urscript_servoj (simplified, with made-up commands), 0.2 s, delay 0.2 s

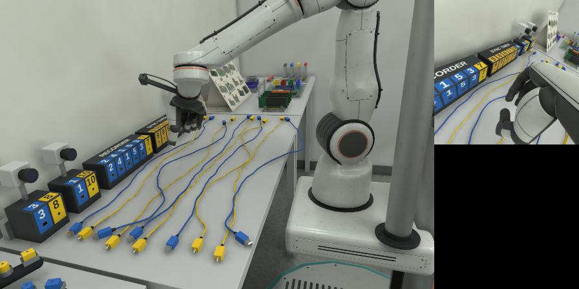R joints -20 -7 124 -67 67 104, 552 29 100, 29 7 -95, 32 -95 3, 7, tips 25 46 154, 25 88 156, 9 62 106, -14 57 93, -30 56 84. Torso joints 344. Base. Camera 86 826 429, 35 -87 -36, -94 -34 -8
servoj([-0.3524, -0.1288, 2.1715, -1.1675, 1.1745, 1.8109])
rq_move(241)
set_thumb([0.025, 0.046, 0.154])
set_index([0.025, 0.088, 0.156])
set_middle([0.009, 0.062, 0.106])
set_ring([-0.014, 0.057, 0.093])
set_little([-0.030, 0.056, 0.084])
set_torso([0.344])
set_base([0.000, 0.000, 0.0000])

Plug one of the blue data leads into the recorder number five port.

servoj([-0.5793, 0.0893, 2.0114, -1.2033, 1.3986, 2.0765])
set_thumb([0.025, 0.046, 0.155])
set_little([-0.030, 0.056, 0.083])
